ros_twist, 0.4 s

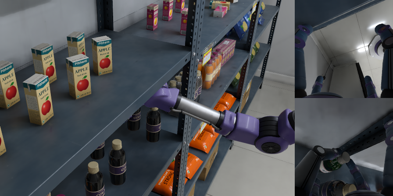R 783 -597 170, 63 -67 -39, -73 -69 0, 23, tips 0 -21 179, 126 0 172, -1 22 178, -126 0 172. L 736 258 29, 0 0 -100, 0 -100 0, 195, tips 0 110 179, 110 0 179, 0 -110 179, -110 0 179. Camera 579 504 800, 6 -86 -51, -100 -8 2

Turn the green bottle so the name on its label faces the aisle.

right_twist: {linear: {x: -0.060, y: 0.137, z: 0.004}, angular: {x: 0.01, y: -0.01, z: 0.66}}
right_gripper: {position: 0.008}
right_thumb: {thumb_x: 0.000, thumb_y: 0.000, thumb_z: 0.000}
right_index: {index_x: -0.014, index_y: 0.000, index_z: 0.007}
right_middle: {middle_x: 0.000, middle_y: 0.000, middle_z: 0.000}
right_ring: {ring_x: 0.014, ring_y: 0.000, ring_z: 0.007}
left_twist: {linear: {x: 0.000, y: 0.000, z: 0.000}, angular: {x: 0.00, y: 0.00, z: 0.00}}
left_gripper: {position: 0.195}
left_thumb: {thumb_x: 0.000, thumb_y: 0.000, thumb_z: 0.000}
left_index: {index_x: 0.000, index_y: 0.000, index_z: 0.000}
left_middle: {middle_x: 0.000, middle_y: 0.000, middle_z: 0.000}
left_ring: {ring_x: 0.000, ring_y: 0.000, ring_z: 0.000}
